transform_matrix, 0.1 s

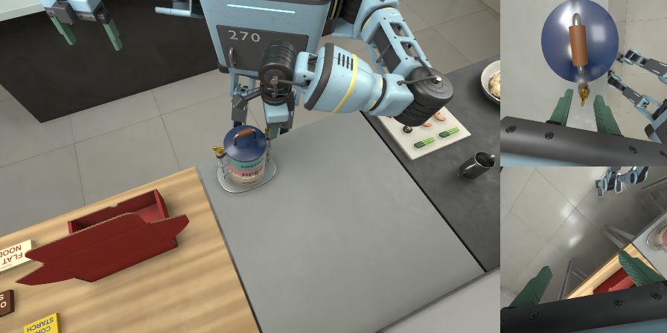R 310 -379 340, 0 0 -100, 0 100 0, 110. L 377 73 192, -1 0 -100, -96 -28 1, 35. Base. Camera 837 105 817, -47 -9 -88, -18 98 -1
right matrix: -1.000 -0.002 0.004 0.310 -0.002 1.000 0.005 -0.379 -0.004 0.005 -1.000 0.340; gripper: 0.110
left matrix: 0.281 -0.960 -0.008 0.377 -0.960 -0.281 0.002 0.073 -0.004 0.007 -1.000 0.192; gripper: 0.035
base: 0.000 0.000 0.000

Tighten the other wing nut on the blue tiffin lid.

right matrix: -1.000 -0.002 0.004 0.310 -0.002 1.000 0.005 -0.380 -0.004 0.005 -1.000 0.339
left matrix: 0.314 -0.949 -0.008 0.378 -0.949 -0.314 0.002 0.073 -0.004 0.007 -1.000 0.192
